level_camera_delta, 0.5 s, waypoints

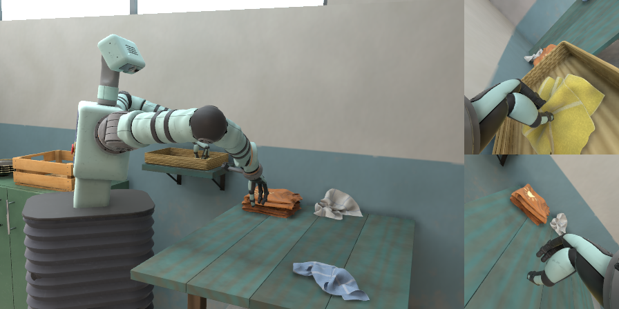R 94 390 1399, 0 100 0, 60 0 80, 31, tips 13 18 105, 18 61 105, 3 61 106. L -130 356 1944, 0 100 0, -97 1 24, 1, tips 13 -26 105, 18 -39 105, 4 -39 105. Base. Camera 1324, 0 16 99, 100 -3 0

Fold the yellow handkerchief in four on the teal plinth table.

R500500501500500500499t500500500i500500500m500500500 L500486500500501500499t501489497i499505498m500503499 B500500500
